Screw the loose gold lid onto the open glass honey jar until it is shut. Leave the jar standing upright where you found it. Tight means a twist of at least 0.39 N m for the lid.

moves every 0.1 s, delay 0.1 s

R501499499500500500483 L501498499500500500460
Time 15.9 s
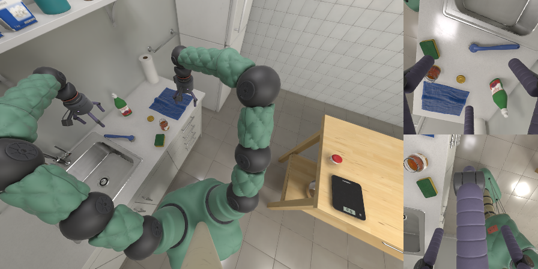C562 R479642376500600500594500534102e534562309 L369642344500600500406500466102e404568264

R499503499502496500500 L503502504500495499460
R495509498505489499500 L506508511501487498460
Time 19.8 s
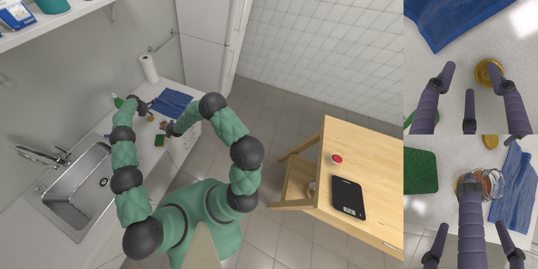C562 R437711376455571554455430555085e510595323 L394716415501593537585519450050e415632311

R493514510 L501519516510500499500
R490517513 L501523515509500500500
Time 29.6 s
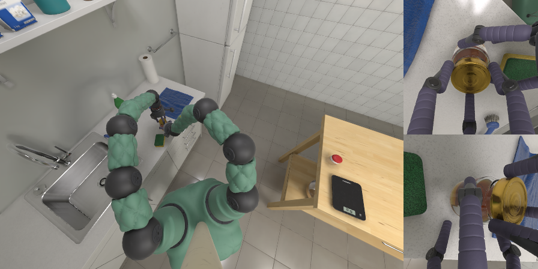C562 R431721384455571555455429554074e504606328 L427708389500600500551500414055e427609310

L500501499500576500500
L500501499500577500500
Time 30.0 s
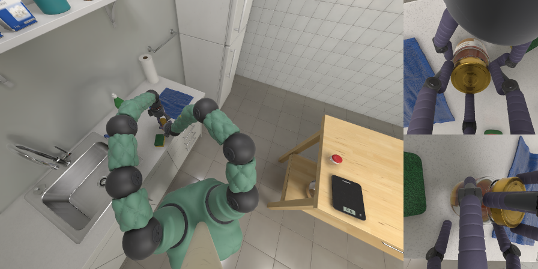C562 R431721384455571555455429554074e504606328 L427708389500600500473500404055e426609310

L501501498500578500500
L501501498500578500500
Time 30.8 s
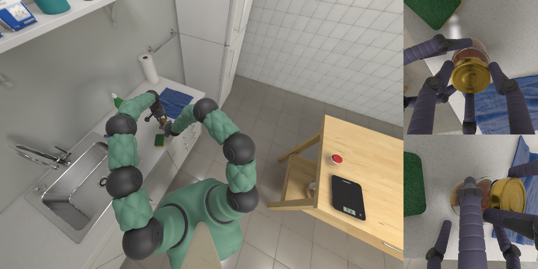C562 R431721384455571554455429554074e504606328 L427709389500600500407500535055e426608310

L501500498500578500500
L501500498500577500500
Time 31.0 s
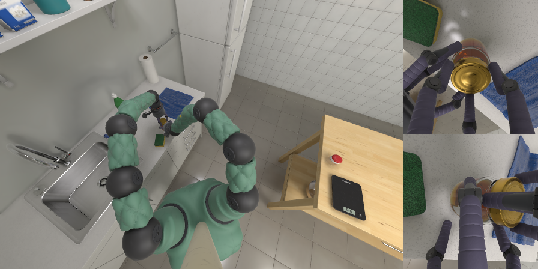C562 R431721384455571555455429554074e504606328 L427709389500600500429500570055e426608310

L501500498500573500500
L501500498500568500500
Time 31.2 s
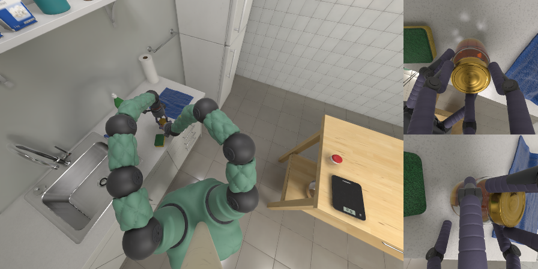C562 R431721384455571555455429554074e504606328 L427709389500600500463500593055e426608310

L501500498500560500500
L501500499500551500500
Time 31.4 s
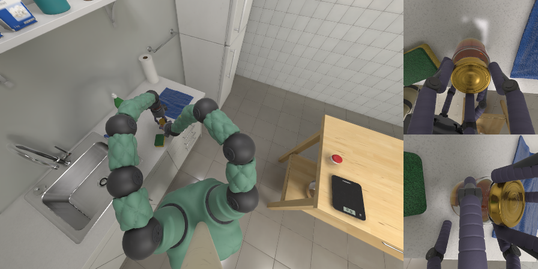C562 R431721384455571555455429554074e504606328 L427709389500600500498500600055e426608310

L500500499500542500500
L500500499500534500500
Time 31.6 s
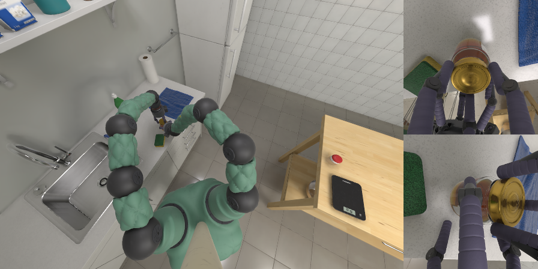C562 R431721384455571555455429554074e504606328 L427709389501600500530500595055e426609310

L500500498500526500500
L500500498500520500500
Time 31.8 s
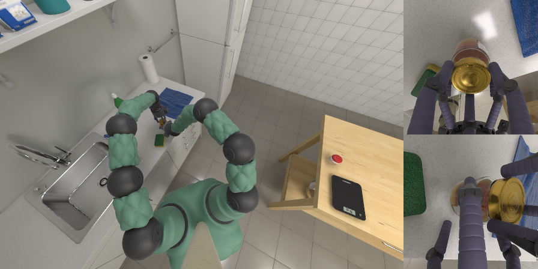C562 R431721384455571555455429554074e504606328 L427709389501600500542500591055e426609310

L501500498500515500500
L501500498500512500500
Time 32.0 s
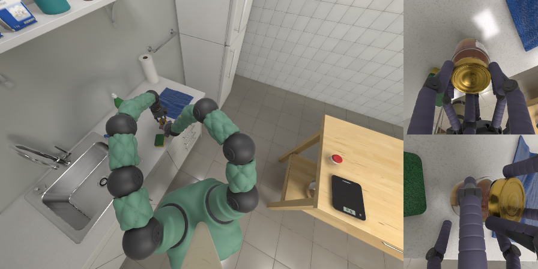C562 R431721384455571555455429554074e504606328 L427709389501600500551500586055e426609310

L501500498500511501500
L501500498500510500500
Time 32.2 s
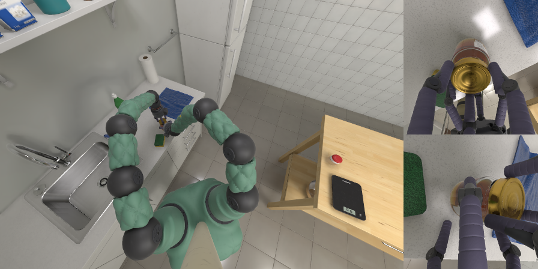C562 R431721384455571555455429554074e504606328 L427709389500600500557500582055e426609310

L500500498500510500500
R500498499500500500500 L500498499500500500500
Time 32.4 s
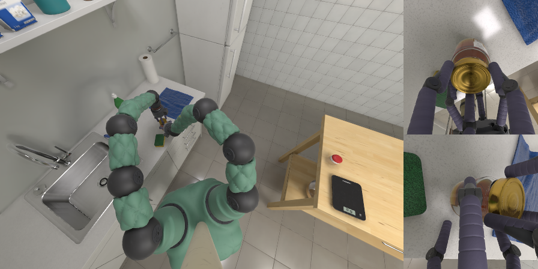C562 R431721384456571555456429555074e503606328 L427709389500600500559500580055e426609310

hold
hold
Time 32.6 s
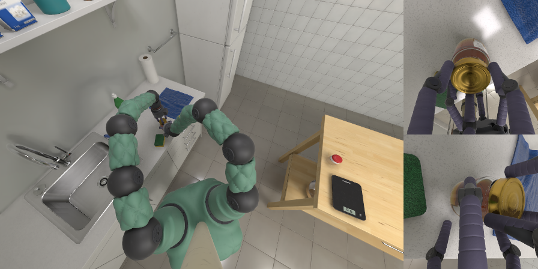C562 R431721384456571556456429555074e503606327 L427709389501600500560500580055e426609310

hold
hold
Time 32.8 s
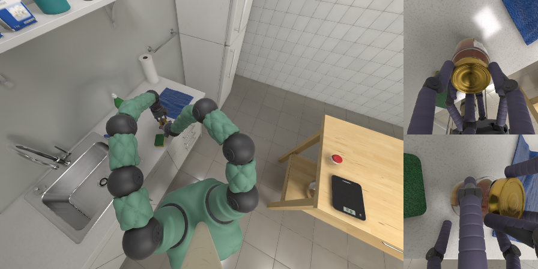C562 R431721384456571555456429555074e503606327 L427709389500600500559500581055e426609310

hold
L501498498500502500500
L501498498500504500500
R501498499 L501498498500505500500
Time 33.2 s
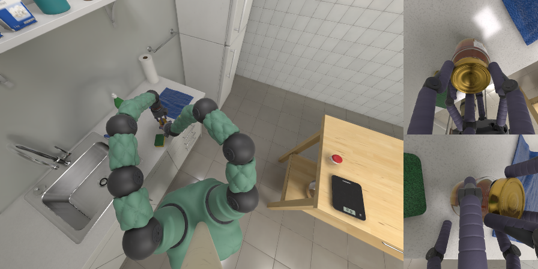C562 R431721384456571555455429555074e503606327 L427709389500600500559500581055e426609310

hold
hold
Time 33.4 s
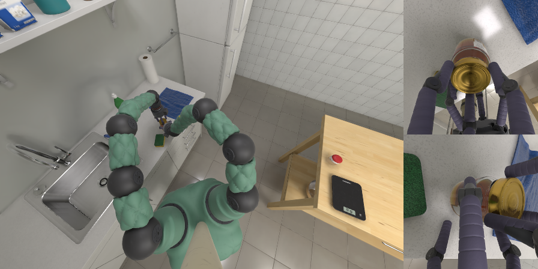C562 R431721383456571556456429555074e503606327 L427709389500600499560500580055e426609310

hold
hold
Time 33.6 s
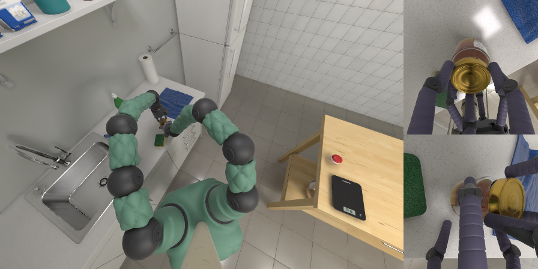C562 R431721383457571556456429556074e503606327 L427709389500600499561500580055e426609310

R500498499500498500512 L500498499500502500511
hold
hold
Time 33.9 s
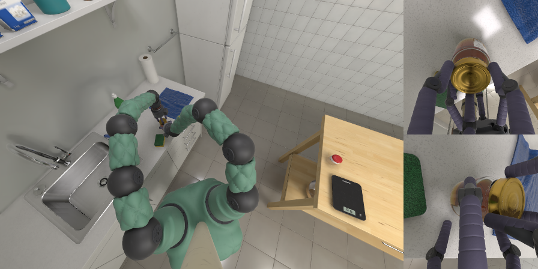C562 R431721383457571556456429556074e503606327 L427709389500600499561500580055e426609310

hold
hold
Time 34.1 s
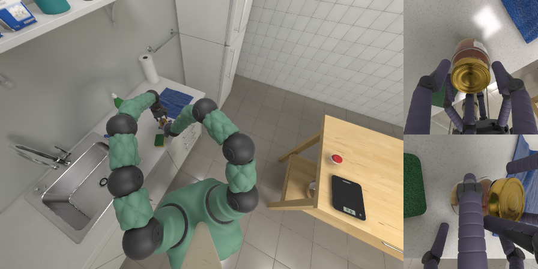C562 R431721383456571556456429555087e503606327 L427709389500600499561500579066e426609310

R501499499
R502498498 L500496498
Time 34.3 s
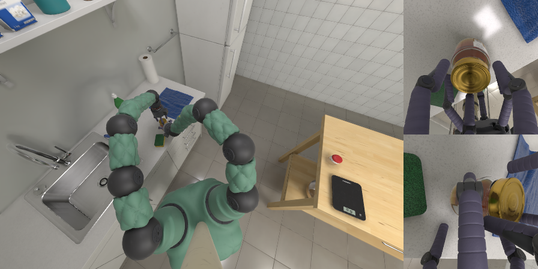C562 R431721383456571555455429555086e503606327 L427709389500600499562500579066e426609310

R505495494 L500489498
R509490489 L501479498
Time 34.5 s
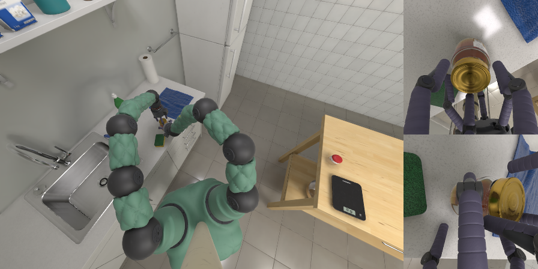C562 R432721383456571555455429555086e503606327 L427709389500600499562500579066e426609310

R515485482 L501466499
R519482476 L501457499
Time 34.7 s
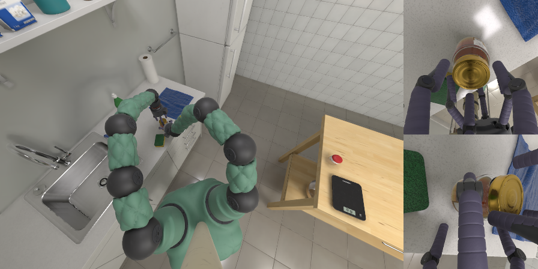C562 R434720381456571555455429555086e505603326 L427704389500600499562500579066e426606309

R521480474 L501453499
R519481476 L501456499
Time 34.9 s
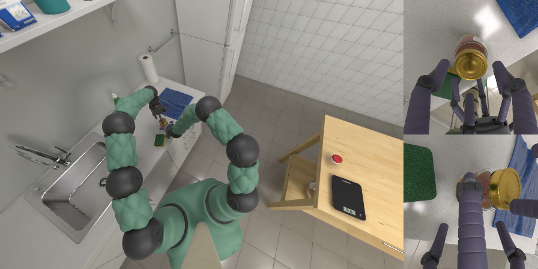C562 R436717378456571555455429555086e506602325 L427699389500600500562500579066e426604308

R516484481 L500464498
R511489486 L500474498
